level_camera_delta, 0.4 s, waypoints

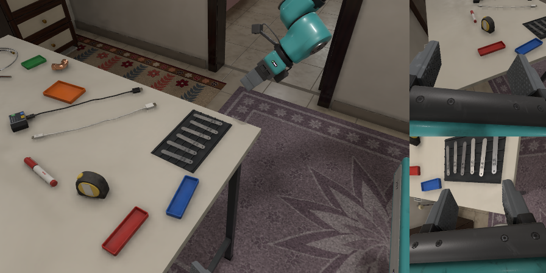R 115 534 754, -75 66 -7, 28 41 87, 63. L -58 474 173, -64 12 76, 75 30 59, 94. Camera 694, -1 70 71, 100 2 0

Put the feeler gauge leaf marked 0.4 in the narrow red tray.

R391591464542530479487 L500500500
